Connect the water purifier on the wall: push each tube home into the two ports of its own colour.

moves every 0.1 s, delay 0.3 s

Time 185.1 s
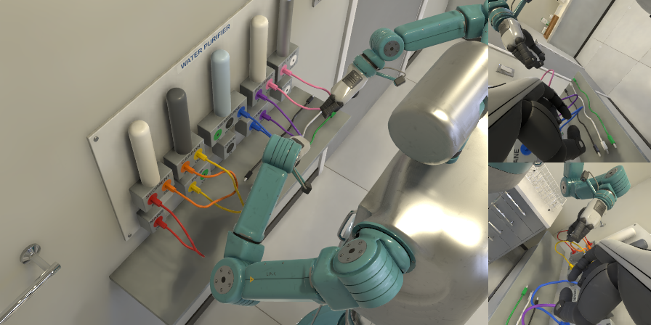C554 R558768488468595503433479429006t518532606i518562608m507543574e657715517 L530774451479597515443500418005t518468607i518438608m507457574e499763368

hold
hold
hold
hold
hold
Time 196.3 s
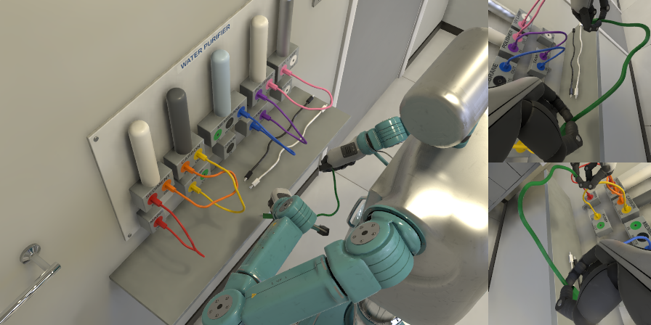C554 R560818474478595523405485472000t518536606i519551608m507545563e661766501 L519803427474597500500500400000t518462606i519447608m507455562e496751342

R470490459500489502500e460516488 L478468471500510499500
R470490460501490502500e458513488 L478469471499511499500
R470491460501490502500e458511486 L478469471499511500500
R470491460500489502500e458509484 L478469470500510500500
R470491459500489501500e458506483 L478468470500510500500
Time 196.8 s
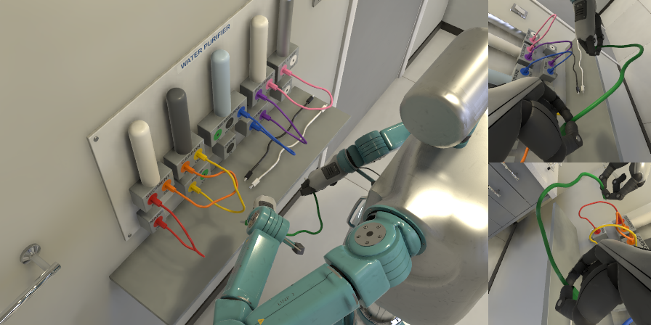C554 R544812452471594519413482453000t518536606i519551608m507545563e642777494 L507786412475597505482500402000t518462606i519447608m507455562e496729319

R476492467500491501500 L483474476500509499500
R487496483500495501500 L492486488
R497499496 Li503513492
Lt501491495i502509495
Lt500493497i501507497
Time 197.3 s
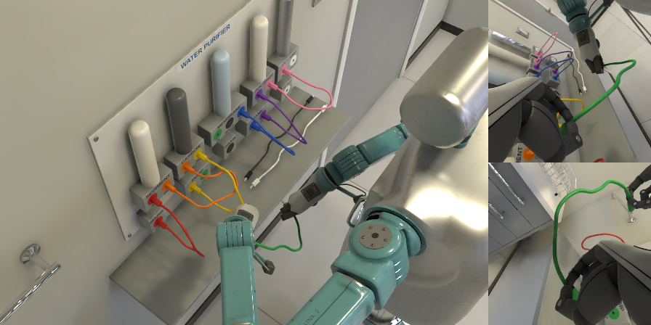C554 R530808433466593515423481439000t518536606i519551608m507545563e620781486 L497771398476597510465501406000t518462606i519447608m507455562e508715302

Li501507496
hold
B500501500
L500500500 B500509500
B501522500
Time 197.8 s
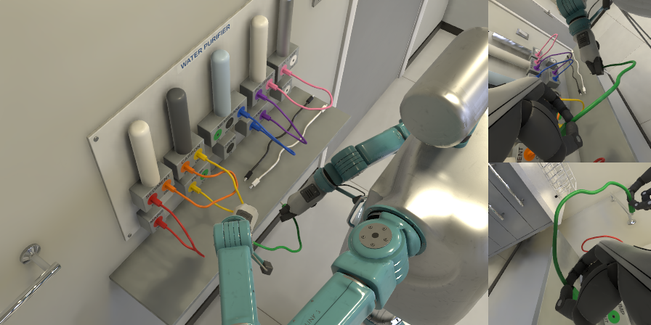C554 R529808433465593514424481438000t518536606i519551608m507545563e619781486 L497771398476597510465501406000t518462607i519447609m507455562e509714302

L498501497500500500500 B501532500
B501531500
B500520500
hold
L504498505
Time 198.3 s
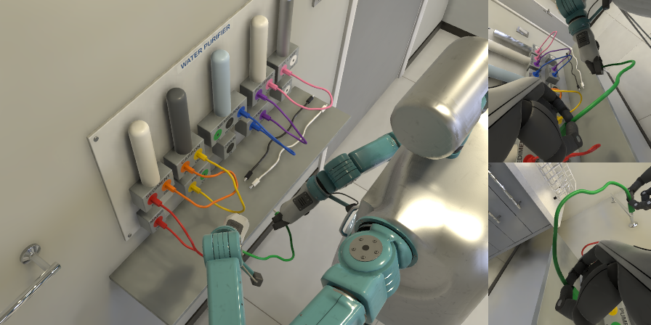C554 R523808425465593514424481439000t518536606i519551608m507545563e614781479 L490771390476597509465500406000t518462607i519447609m507455562e503714296

hold
hold
hold
hold
hold
